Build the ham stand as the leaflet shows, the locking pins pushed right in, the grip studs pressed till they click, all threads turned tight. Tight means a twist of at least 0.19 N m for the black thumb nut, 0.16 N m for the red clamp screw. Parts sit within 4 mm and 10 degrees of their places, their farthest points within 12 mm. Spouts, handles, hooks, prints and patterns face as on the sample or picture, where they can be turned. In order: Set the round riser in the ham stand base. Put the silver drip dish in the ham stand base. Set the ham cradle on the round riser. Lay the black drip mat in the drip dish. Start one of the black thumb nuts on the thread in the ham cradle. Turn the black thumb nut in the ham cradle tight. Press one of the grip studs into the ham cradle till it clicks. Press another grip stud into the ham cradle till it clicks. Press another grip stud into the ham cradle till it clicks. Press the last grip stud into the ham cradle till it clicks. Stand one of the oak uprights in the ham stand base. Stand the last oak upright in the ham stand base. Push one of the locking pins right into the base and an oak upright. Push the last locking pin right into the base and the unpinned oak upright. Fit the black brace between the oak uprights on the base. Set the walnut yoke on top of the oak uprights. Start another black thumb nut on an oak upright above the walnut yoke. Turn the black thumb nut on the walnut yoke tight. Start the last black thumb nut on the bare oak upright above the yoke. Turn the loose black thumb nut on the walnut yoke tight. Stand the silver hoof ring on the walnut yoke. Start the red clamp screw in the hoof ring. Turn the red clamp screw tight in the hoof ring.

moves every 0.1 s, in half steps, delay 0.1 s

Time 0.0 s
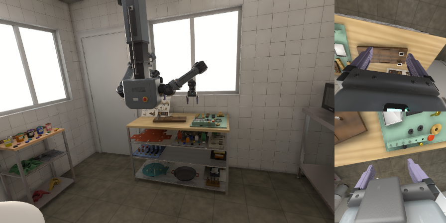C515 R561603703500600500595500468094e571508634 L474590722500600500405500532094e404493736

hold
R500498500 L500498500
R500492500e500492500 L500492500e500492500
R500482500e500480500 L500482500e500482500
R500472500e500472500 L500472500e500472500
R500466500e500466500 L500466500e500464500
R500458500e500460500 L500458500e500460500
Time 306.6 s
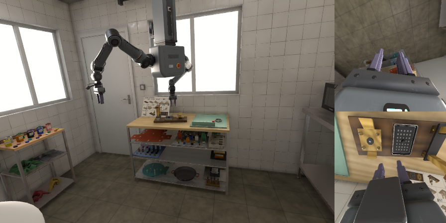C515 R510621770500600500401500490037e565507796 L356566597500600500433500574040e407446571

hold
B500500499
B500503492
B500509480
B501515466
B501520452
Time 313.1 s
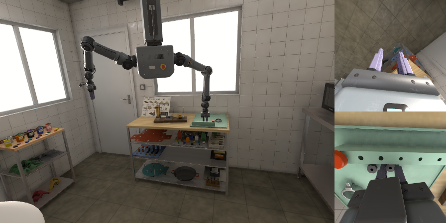C515 R595664705500600500401500511025e601519708 L310566665500600500480500598040e341446617

R492430508500494500500
R473422515500484500500
R444428532500470500500
R417440546500456500500
R400452556500448500500
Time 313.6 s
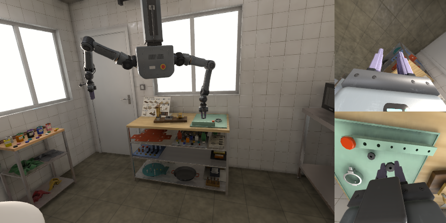C515 R589646709500600501400500499025e608503704 L311566665500600500480500598040e341446618

R395460561498444499500
R392462562498442499500
R392462562500442500500
R393464560500442500500e468524558
R391464559500442500500e458524570
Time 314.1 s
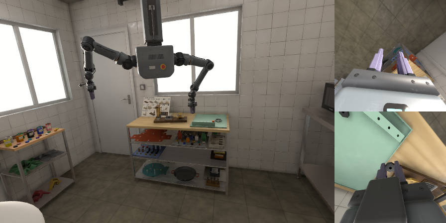C515 R561634725501600500414501448025e605504711 L310566665500600500480500598040e341446618

R390464561500442500500
R393464560498442499500
R393464560498442499500
R393464560500444500500
R393464560500444500500
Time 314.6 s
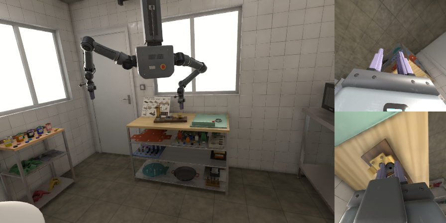C515 R531624741500600500455500411025e591510731 L310566665500600500480500598040e341446618

R393462560500442500500e409500577
R392462562500442500500e403490573
R393464560500442500500
R391464559500442500500
R393462560500444500500
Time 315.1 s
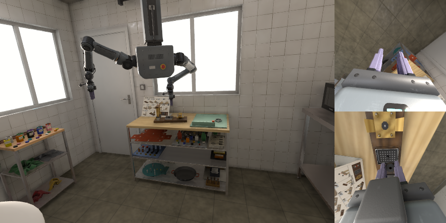C515 R501614758500600500509500400025e566510750 L310566665500600500480500598040e341446618

R393462560500444500500
R395464561500444500500
R400468556500446500500
R415476547500454500500
R442494532500468500500
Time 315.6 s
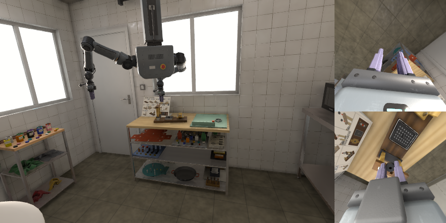C515 R472604774500600500558500419025e537504761 L310565665500600500480500598040e341446618

R468510518502482501500
R488510507
R498504501500498500500
hold
hold
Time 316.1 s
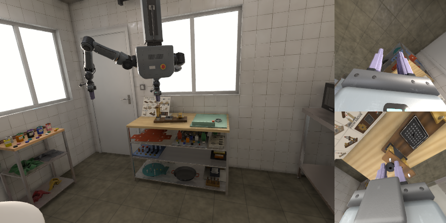C515 R464604779500600500571500429025e527504761 L310566665500600500480500598040e341446618

hold
R502504501
R502510501
R502512501
R500512500499500502500
R500510500
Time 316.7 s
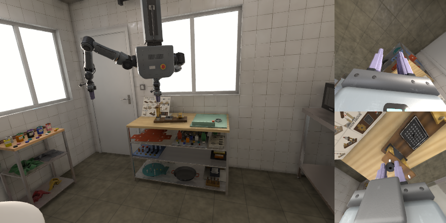C515 R464606779500600500571500429025e527504761 L310566665500600500480500598040e341446618

R502512501
R500512500
R500512500
R500510500
R500510500
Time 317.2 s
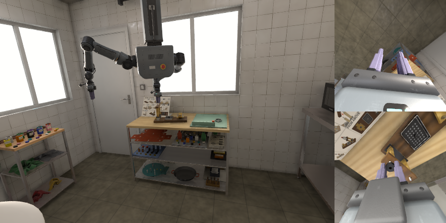C515 R464609779500600500571500429025e527506760 L310566665500600500480500598040e341446618

R500510500
R500512500
R500512500
R500512500
R500510500
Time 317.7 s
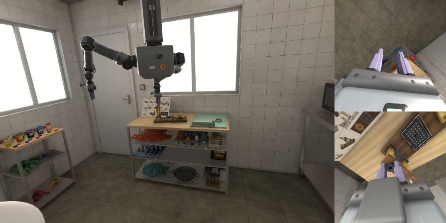C515 R464612779500600500571500429025e526508760 L310566665500600500480500598040e341446618

R500512500
hold
R501500498500500500500
hold
hold
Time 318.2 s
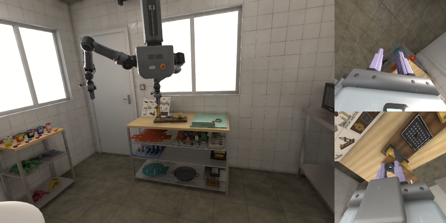C515 R464613779500600500571500430025e525508760 L310566665500600500480500598040e341446618

hold
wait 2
R500500500500528500500
R500500500500558500500
R500500500500584500500
R500500500500600500500
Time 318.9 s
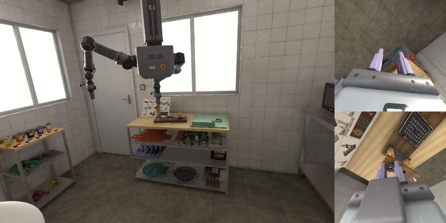C515 R464613779500600500554500416025e526510760 L310565665500600500480500598040e341446618

R500500500500608500500
R500500500500610500500
R500500500500610500500
R500500500500610500500e504516493
R500500500500610500500e501508496
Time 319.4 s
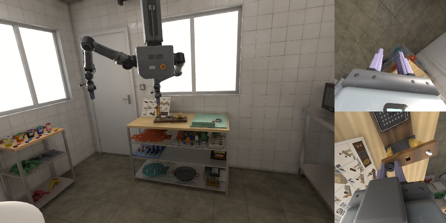C515 R464613779500600500459500409025e528517757 L310565665500600500480500598040e341446618

R500500500498610499500e498498501
R498500499498610499500e498498501
R498500499500610500500e498500499
R498500499500610500500e501504498
R500500500500610500500e502502499
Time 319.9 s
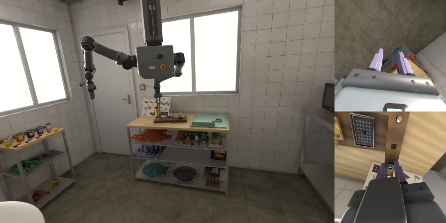C515 R464613779500600500401500490025e528518757 L310565665500600500480500598040e341446618

R500500500500610500500e500498500
R500500500500610500500e500500500
R500500500500610500500e499498502
R500500500500610500500
R499500502500610500500e501502498
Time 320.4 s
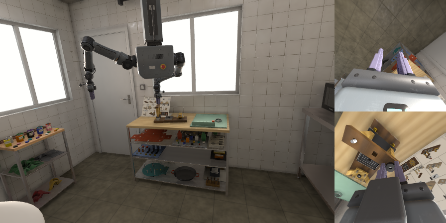C515 R464613779500600500441500581025e528518757 L310566665500600500480500598040e341446618

R500500500500612500500e500498500
R500500500500612500500e499496502
R500500500500610500500e501496502
R500500500500610500500e502500501
R499500502500610500500e500498500
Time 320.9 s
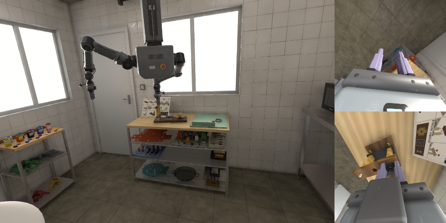C515 R464613779500600500540500592025e528518757 L310566665500600500480500598040e341446618

R499500502500610500500
R500500500500608500500e504516493
R502500501502592501500
R502500501500570500500
R500500500500540500500
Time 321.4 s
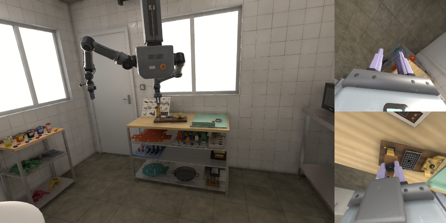C515 R464613779500600500599500517025e529521755 L310566665500600500480500598040e341446618

hold
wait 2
R500500500500500500510
R500500500500500500507
hold
hold
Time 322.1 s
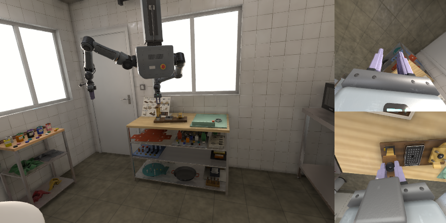C515 R464613779500600500600500499025e529522755 L310566665500600500480500598040e341446618

hold
hold
R500500500500486500500
R500500500500460500500
R500500500500430500500
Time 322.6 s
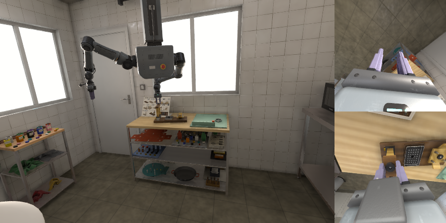C515 R464613779500600500600500504032e529522755 L310566665500600500480500598040e341446618

R499500502500406500500e495474511
R499500502500394500500
R500498500500392500500
R501500498500390500500
R500500500502390501500e495470511
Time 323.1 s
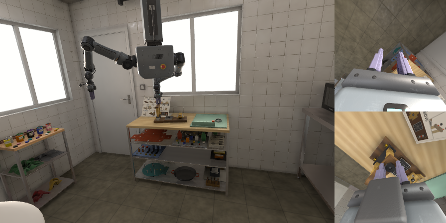C515 R464613779500600500563500578032e528516757 L310566665500600500480500598040e341446618

R500500500500390500500
R500500500500390500500
R500500500500390500500
R502500501500390500500e487466509
R500500500500390500500
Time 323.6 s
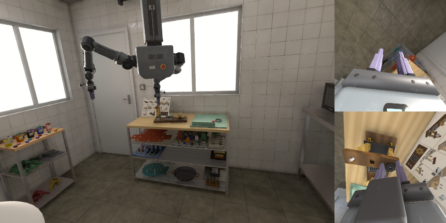C515 R464613779500600500464500593032e525509760 L310566665500600500480500598040e341446618

R500498500500390500500
R500500500500392500500
R500500500500390500500e480468505
R500500500499390502500
R500498500499390502500
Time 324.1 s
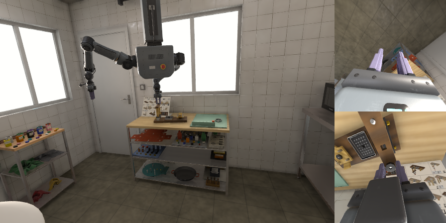C515 R464613779500600500401500516032e521500762 L310566665500600500480500598040e341446618

R500500500500390500500
R500500500500390500500e492488500
R500500500500390500500e502498499
R502500501502392501500e502500501
R500500500502390501500e502502501
